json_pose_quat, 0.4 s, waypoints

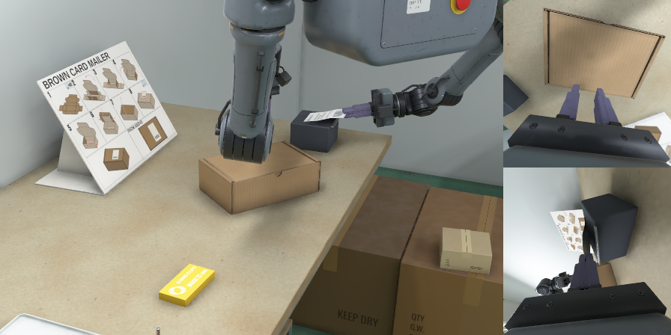R 484 -329 902, 48 86 -15, -12 -10 -99, 0. L 418 12 954, 0 0 -100, 2 100 0, 30. Base. Camera -870 853 1517, 77 -50 -40, -54 -84 1
{"right": {"position": [0.484, -0.329, 0.902], "rotation": [0.636, -0.727, 0.213, -0.146], "gripper": 0.000}, "left": {"position": [0.418, 0.012, 0.954], "rotation": [0.002, 0.011, 1.000, 0.002], "gripper": 0.030}, "base": [0.000, 0.000, 0.000]}

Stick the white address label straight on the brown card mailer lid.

{"right": {"position": [0.451, -0.281, 0.943], "rotation": [0.623, -0.717, 0.255, -0.182]}, "left": {"position": [0.417, 0.008, 0.954], "rotation": [-0.001, 0.008, 1.000, 0.003]}}
